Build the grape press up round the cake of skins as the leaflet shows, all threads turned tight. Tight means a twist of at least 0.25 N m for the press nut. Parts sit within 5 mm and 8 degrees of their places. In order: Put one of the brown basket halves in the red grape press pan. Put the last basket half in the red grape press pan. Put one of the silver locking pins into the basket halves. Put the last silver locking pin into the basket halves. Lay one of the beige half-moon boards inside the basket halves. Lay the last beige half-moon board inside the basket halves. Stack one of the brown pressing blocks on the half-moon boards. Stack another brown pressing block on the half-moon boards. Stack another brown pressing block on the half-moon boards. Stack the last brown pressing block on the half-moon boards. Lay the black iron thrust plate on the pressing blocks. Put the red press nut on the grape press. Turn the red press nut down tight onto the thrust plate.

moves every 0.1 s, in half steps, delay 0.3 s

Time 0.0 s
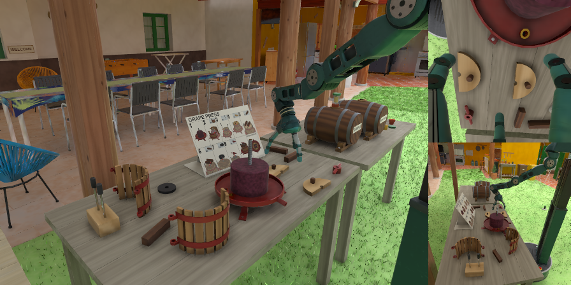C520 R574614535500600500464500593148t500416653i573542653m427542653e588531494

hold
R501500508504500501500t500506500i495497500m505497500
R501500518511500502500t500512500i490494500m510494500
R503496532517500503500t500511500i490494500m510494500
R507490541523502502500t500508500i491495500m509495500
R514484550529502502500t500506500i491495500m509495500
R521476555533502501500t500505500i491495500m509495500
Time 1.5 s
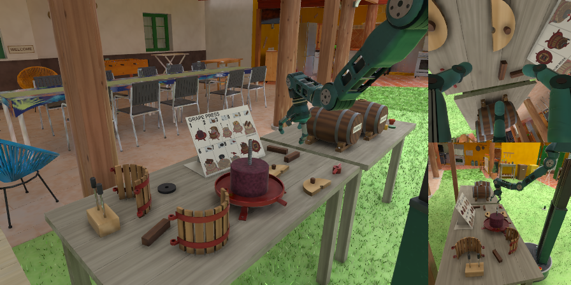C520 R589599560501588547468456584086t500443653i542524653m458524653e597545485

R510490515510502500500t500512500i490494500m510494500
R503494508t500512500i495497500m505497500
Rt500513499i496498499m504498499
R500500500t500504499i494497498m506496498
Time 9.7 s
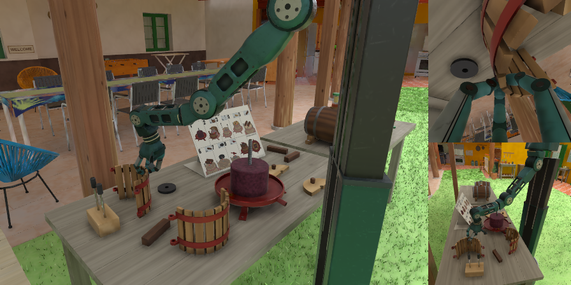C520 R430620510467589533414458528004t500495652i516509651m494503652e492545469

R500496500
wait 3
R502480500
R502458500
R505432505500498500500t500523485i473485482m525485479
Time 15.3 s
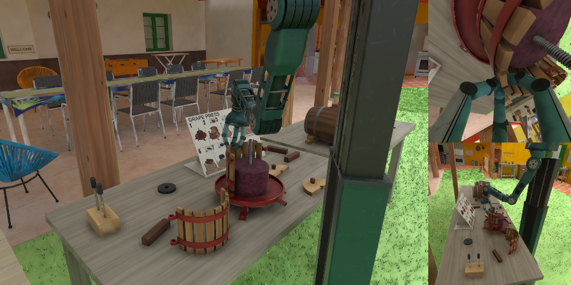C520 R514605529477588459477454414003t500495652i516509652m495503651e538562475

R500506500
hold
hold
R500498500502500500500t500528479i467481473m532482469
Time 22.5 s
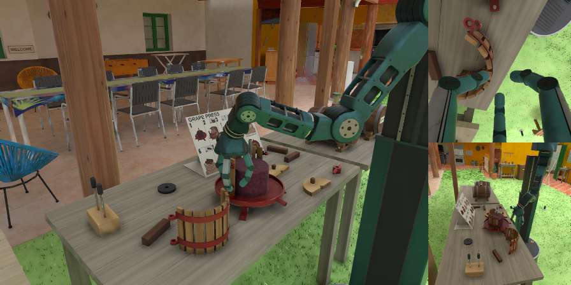C520 R507601441502600494562494421040t500472652i525514653m475514652e581555438

R498522498502500502500
hold
hold
hold
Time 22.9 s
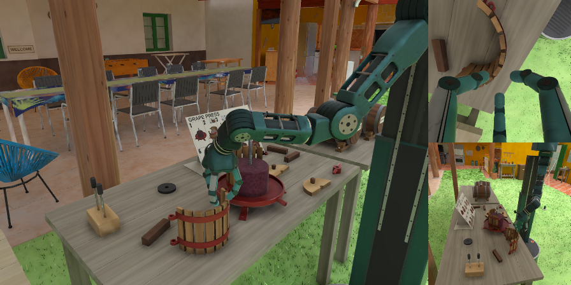C520 R499607433497600504563505422040t500472652i525514653m475514652e576550432

R502516500
R500532502498500500500
R500544502
R500544502
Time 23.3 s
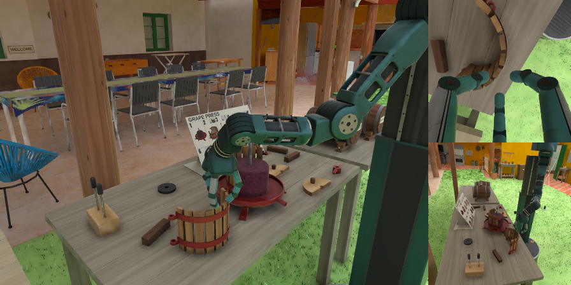C520 R499608433497600505563505422040t500472652i525514653m475514652e576550432

R500540500
R500532500t500503500i497498500m502499500
R500520500t500505500i495497500m504498500
Rt500505500
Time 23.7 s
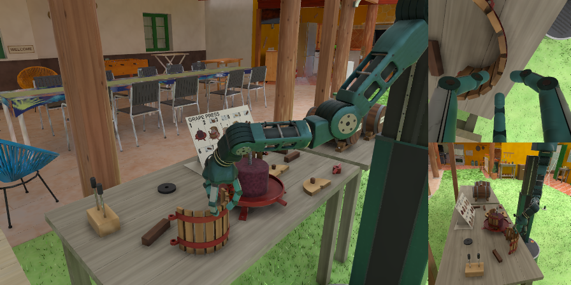C520 R499615433497600504563505422040t500472652i525514653m475514652e575550432

R500502500t500505500i495497500m504498500
Rt500505500i495497500m504498500
Rt500505500i495497500m504498500
Rt500505500i495497500m504498500
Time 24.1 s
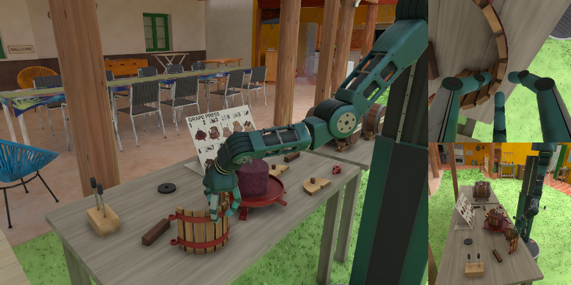C520 R499620433497600504563505422032t500476652i521512653m478513652e575549432

Rt500499500i495497500m504498500
Rt500499500i495497500m504498501
Ri495497499m504498500
Ri495497500m505497500
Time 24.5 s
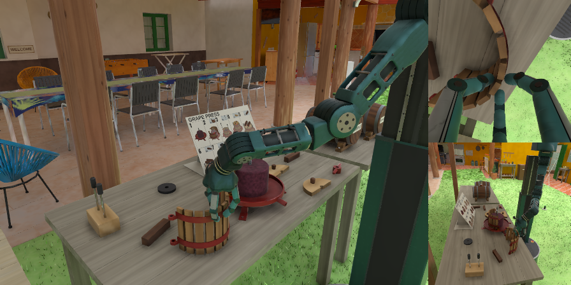C520 R499620433497600504563505422021t500481653i515509653m482510652e575549432

Ri495497500m505497500
Ri499500500m505497500
Rm505497499
Rm505497499
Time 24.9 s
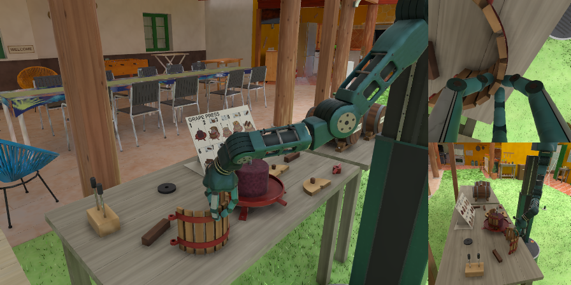C520 R499620433497600504563505422014t500480653i510506653m487507653e575549432

Rt500502499i498499499
Rt500513494i484491490m513492491
Rt500524487i472484478m526485478
Rt500531481i466481468m533481467
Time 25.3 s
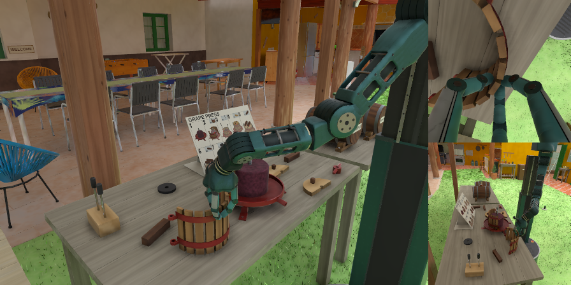C520 R499620433497600504563505422010t500480653i509505653m492504653e575549432

Rm532481469
hold
Rt500529482
hold
R498496500
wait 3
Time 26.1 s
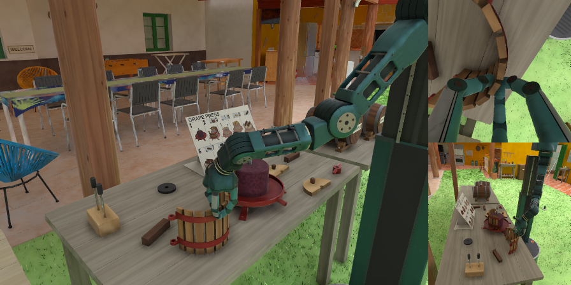C520 R499621433497600503563505422004t500482652i505503651m495503651e575549432

R500478500
R502456500
R512428498
R527410494502498502500
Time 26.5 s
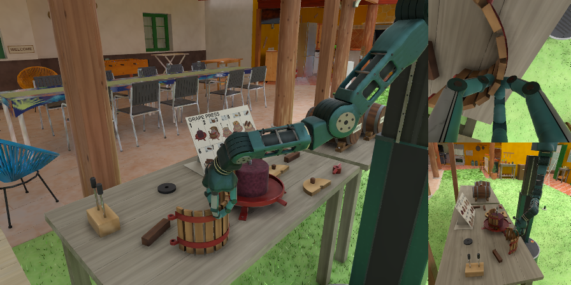C520 R499620433497600503563504422004t500482652i505503651m495503651e574549432

R551404488
R570410485502496502500
R588426496502496502500
R597438513504496501500
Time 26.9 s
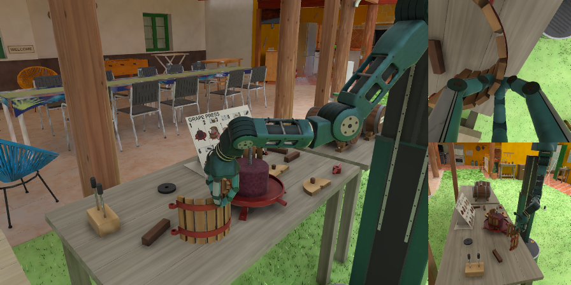C520 R500611433497600503563505422004t500482652i505503651m495503651e578552432

R603458534504496501500
R601472553
R598488570502496500500
R593496576
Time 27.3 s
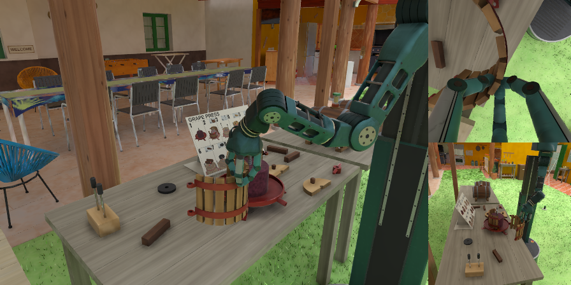C520 R517592432494600505565507424004t500482652i505503651m495503651e591560433

R592500581504498499500
R588500581504498501500
R582504584504496501500
R575508587
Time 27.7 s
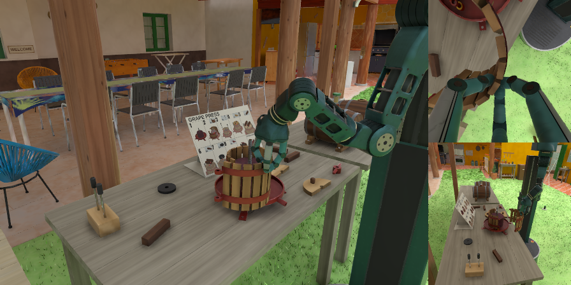C520 R537589445493600505567508426004t500482652i505503651m495503651e608566440

R560512588502498502500
R544516586504498501500
R519524582504498501500
R500530579504498501500
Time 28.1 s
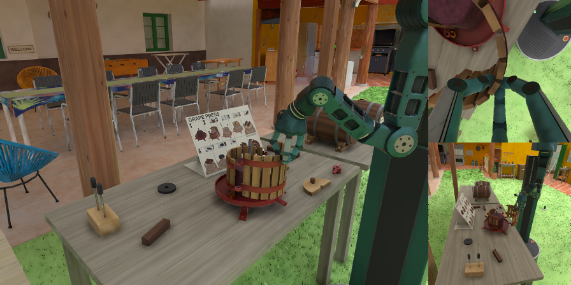C520 R553590462493600507568510427004t500482652i505503651m495503651e626569444

R479534572
R468532564502498502500
R465526548
R475518532
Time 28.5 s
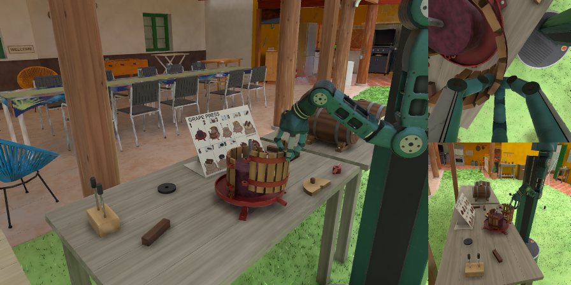C520 R559595479492599507569511428004t500482652i505503651m495503651e631569442

R484508515
hold
R500498498502500502500
hold
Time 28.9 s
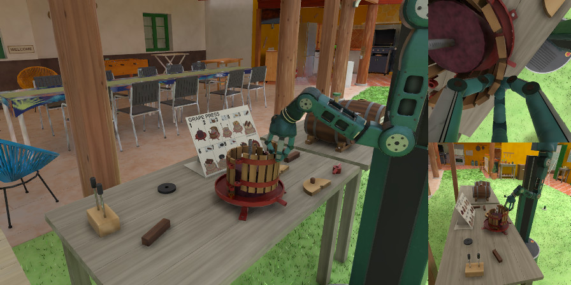C520 R553601490492599508570511429004t500482652i505503651m495503651e625569445

R502498500502500502500
hold
hold
hold
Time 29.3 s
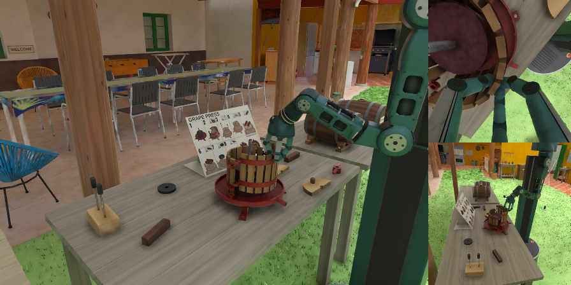C520 R552602490492599508570512429004t500482652i505503651m495503651e625569445

hold
hold
R500498498
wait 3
R500514500498500498500
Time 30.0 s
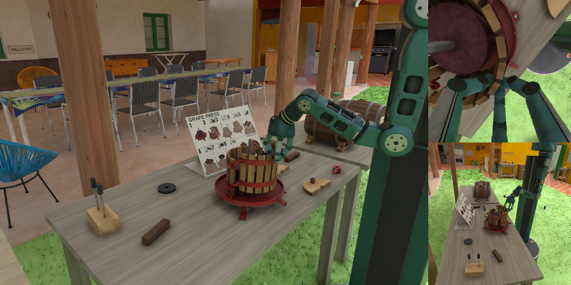C520 R552602490491599509570512429004t500482652i505503651m495503651e625569445

R500528502495500497500
R500532502495500497500
R498524502497500496500
R498520502
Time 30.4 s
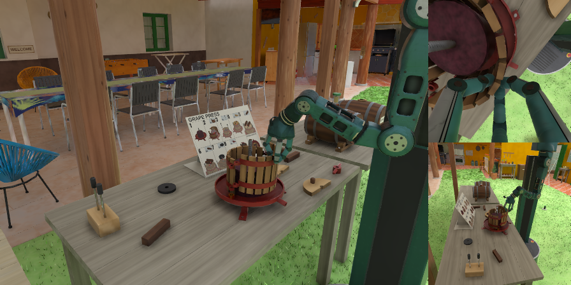C520 R552604490493599507570511429004t500482652i505503651m495503651e625569445

R496514503500500500500
R495508507
R491504509
R486502514
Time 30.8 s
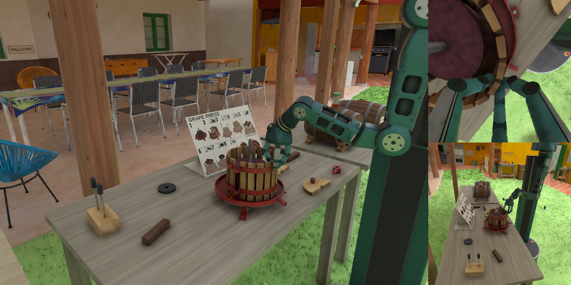C520 R552609491495600505570507429004t500482652i505503651m495503651e624569445

R484502515
R484502515
R488502512
R493502507
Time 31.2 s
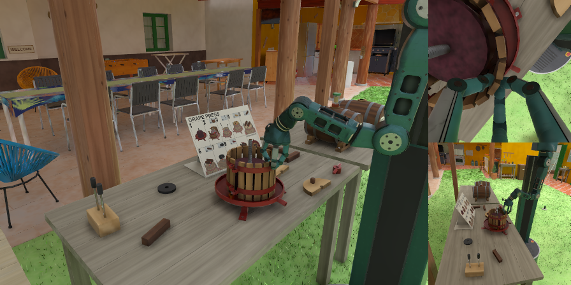C520 R550609492495600505570507429004t500482652i505503651m495503651e622568446

hold
hold
R500504502500500500500t500516492i482490487m518490487
R500502502t500501500i499500500m501500500
